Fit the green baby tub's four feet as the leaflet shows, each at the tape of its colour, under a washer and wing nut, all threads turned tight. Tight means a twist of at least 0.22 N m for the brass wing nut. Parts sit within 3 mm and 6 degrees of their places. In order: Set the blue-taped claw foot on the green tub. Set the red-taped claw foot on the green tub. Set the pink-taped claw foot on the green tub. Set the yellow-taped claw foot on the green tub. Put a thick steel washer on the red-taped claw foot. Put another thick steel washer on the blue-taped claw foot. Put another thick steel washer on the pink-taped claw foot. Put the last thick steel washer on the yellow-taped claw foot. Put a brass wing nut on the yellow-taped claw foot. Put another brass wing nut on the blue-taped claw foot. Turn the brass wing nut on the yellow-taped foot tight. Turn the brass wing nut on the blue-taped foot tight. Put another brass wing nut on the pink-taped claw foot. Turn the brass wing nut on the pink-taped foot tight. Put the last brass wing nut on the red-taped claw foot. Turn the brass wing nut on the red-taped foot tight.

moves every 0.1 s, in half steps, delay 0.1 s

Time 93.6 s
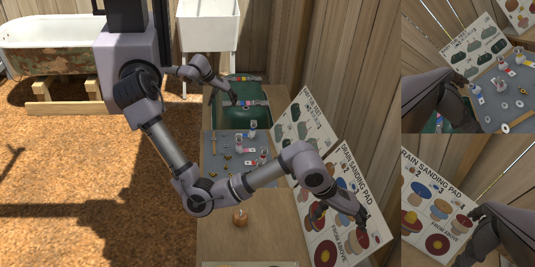C538 R588702408500600500600500498096t515488623i526605624m505606625r484606622l460602603e494693422 L519728600500600500400500502096t515512623i526395624m505394625r484394622l460398603e418683631

hold
E490500
E466502
E432503
E399505
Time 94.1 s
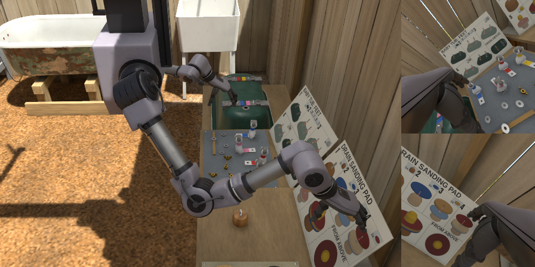C538 R588702408500600500600500498096t515488623i526605624m505606625r484606622l460602603e494693422 L519728600500600500400500502096t515512623i526395624m505394625r484394622l460398603e418683631

E377506
E370506
E381506
E410504
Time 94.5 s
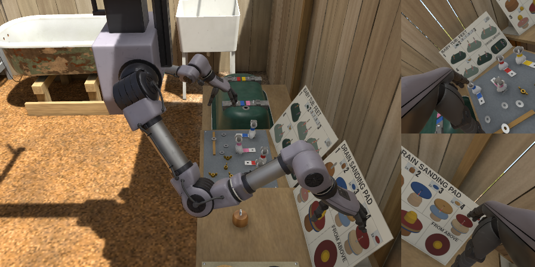C538 R588702408500600500600500498096t515488623i526605624m505606625r484606622l460602603e494693422 L519728600500600500400500502096t515512623i526395624m505394625r484394622l460398603e418683631

E446503
hold
hold
hold
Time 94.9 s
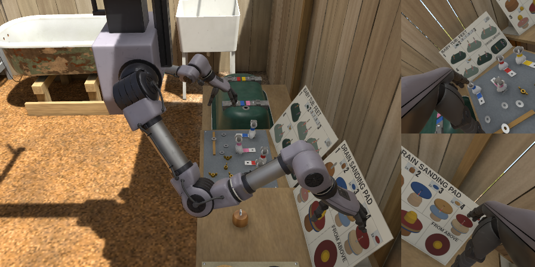C538 R588702408500600500600500498096t515488623i526605624m505606625r484606622l460602603e494693422 L519728600500600500400500502096t515512623i526395624m505394625r484394622l460398603e418683631

hold
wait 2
R484502502
R466504506
R452518519
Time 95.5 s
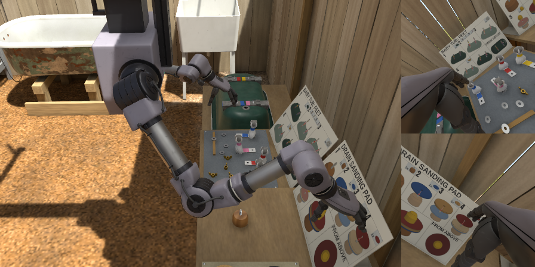C538 R587702409500600500600500498096t515488623i526605624m505606625r484606622l460602603e493693421 L519727600500600500400500502096t515512623i526395624m505394625r484394622l460398603e418683631

R446532533
R451548551
R457558562
R461564568
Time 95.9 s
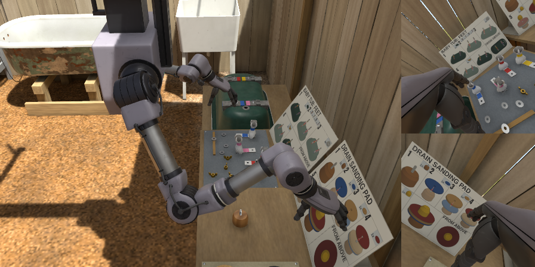C538 R577709415500600500600500498096t515488623i526605624m505606625r484606622l460602603e482700421 L519728600500600500400500502096t515512623i526395624m505394625r484394622l460398603e418683631

R461564568
R465560562
R469552552
R478538538
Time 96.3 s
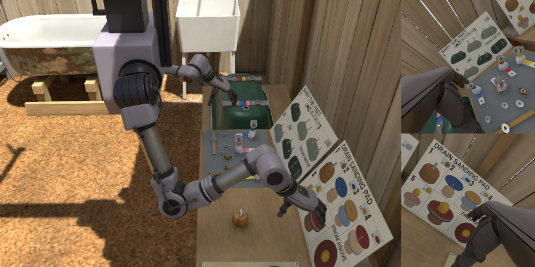C538 R569721429500600500600500498096t515488623i526605624m505606625r484606622l460602603e472709436 L519728600500600500400500502096t515512623i526395624m505394625r484394622l460398603e418683631

R486524524
R494512512
hold
R500500500
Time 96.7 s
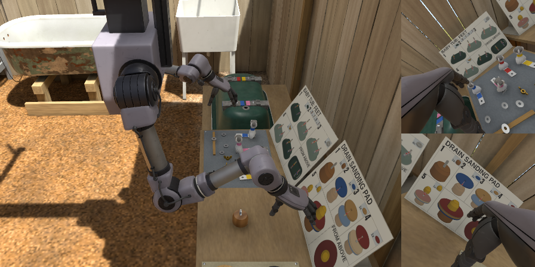C538 R565727435500600500600500498096t515488623i526605624m505606625r484606622l460602603e468712444 L519728600500600500400500502096t515512623i526395624m505394625r484394622l460398603e418683631

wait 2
Lr500502500
Lr502520501l502508504
Lr504552487l508536505
Lr505563457l512560485
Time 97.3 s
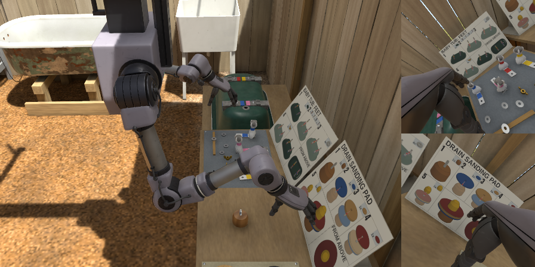C538 R565727435500600500600500498096t515488623i526605624m505606625r484606622l460602603e468712444 L519728600500600500400500502096t515512623i526395624m505394625r485405623l461402605e418683631

Lr503544447l511555458
Lr501516459l505529454
Lr500501482l501506472
Lr500500494l500499490
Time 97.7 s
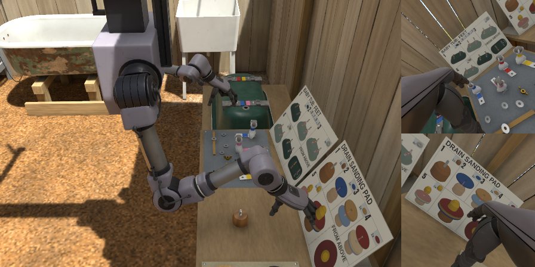C538 R565727435500600500600500498096t515488623i526605624m505606625r484606622l460602603e468712444 L519728600500600500400500502096t515512623i526395624m505394625r489460570l473464566e418683631

L502500500500502500500t500499501i500501501m500502500l500499496
L512506502500510500500t500495501i500505501m500505500l500499497
L524512504500522500500t500492501i499508501m500508500
L540520506500538500500t500490501i499509500m500510500
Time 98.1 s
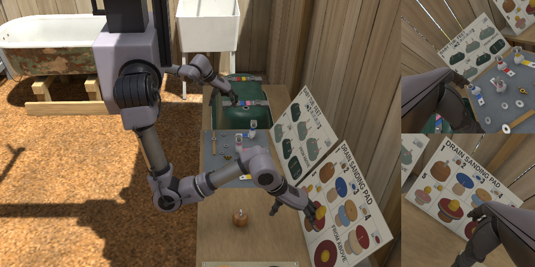C538 R565727435500600500600500498096t515488623i526605624m505606625r484606622l460602603e468712444 L520728600500600500400500507096t515509624i525400626m505397625r489460566l473462560e419682633

L552528507500552500500t500489501i499506499m500511500
L564532507500560500500t500489500m500511500
L568534507500564500500t500489500i500504499m500511500
L572534507500566500500t500489500i499507500m500511500
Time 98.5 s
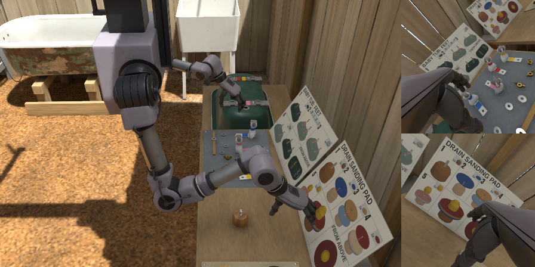C538 R565727435500600500600500498096t515488623i526605624m505606625r484606622l460602603e468712444 L531734601499600501410499543072t515496625i525408626m505410625r489460566l473462560e431681639

L568532509500566500500t500495500i499509500m500505500
L568532507498566500500t500496500i499508500m500504500
L568532507498564500500t500498500i500503500
L566530505500562498500t500501500i500499500m500501500
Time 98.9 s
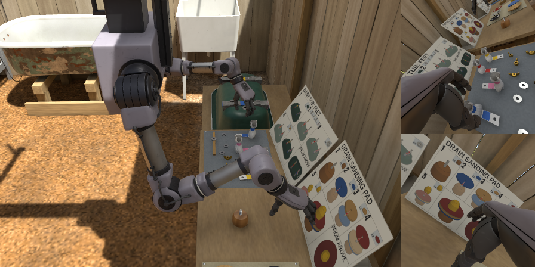C538 R565727435500600500600500498096t515488623i526605624m505606625r484606622l460602603e468712444 L546742603499600500439500579055t515488625i524418626m505418625r489460566l473462560e450693631

L556526503500554498500t500492499i500503499m500505499r500499499l500500499
L540520504500542500500t499500500i500501500m500501500r500499500l500500499
L528514502500528500500t500496500i500502500m500502500
L512508502502514500500t500503500m500498500l500500501
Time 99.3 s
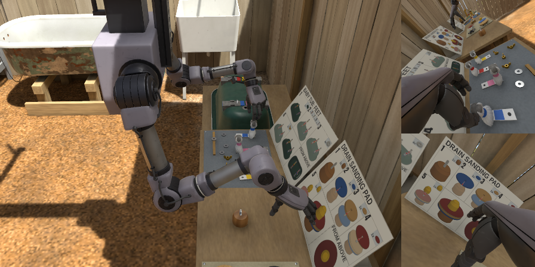C538 R566727435500600500600500498096t515488623i526605624m505606625r484606622l460602603e468712444 L556746604500600499470501595050t515485624i524419625m505421625r489460566l473462559e471700619

Ll500500501
hold
hold
L502514502500500500500
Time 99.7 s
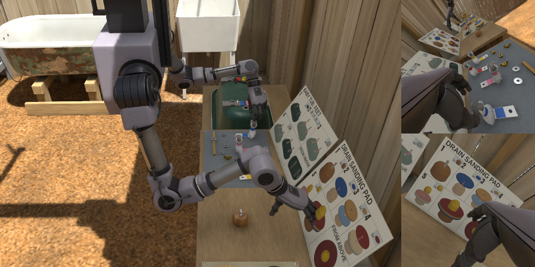C538 R565727435500600500600500498096t515488623i526605624m505606625r484606622l460602603e468712444 L557747604500600500474500597052t515487624i524419626m505420625r489459566l473462560e475701617

L502532502500502500500
L500546500
L500552500502502500500
L498556500
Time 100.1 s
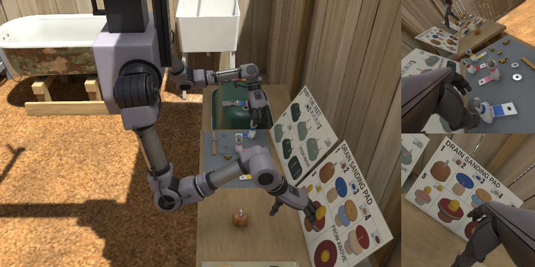C538 R565727435500600500600500498096t515488623i526605624m505606625r484606622l460602603e468712444 L557754604500600500475500597053t515487624i524419626m505420625r489459566l473462560e476702615

L500554500
L500546500
L500534500
L500518500
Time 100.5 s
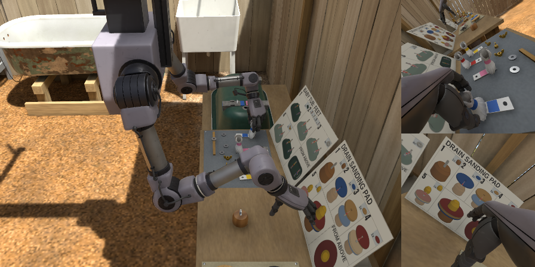C538 R565727435500600500600500498096t515488623i526605624m505606625r484606622l460602603e468712444 L557765604500600500476500597053t515487624i524419626m505420625r489459566l473462560e478704610

hold
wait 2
Lt500496500i500503499m500503500
Lt500495500i500505499m500504500
Lt500495500i500505500m500504500
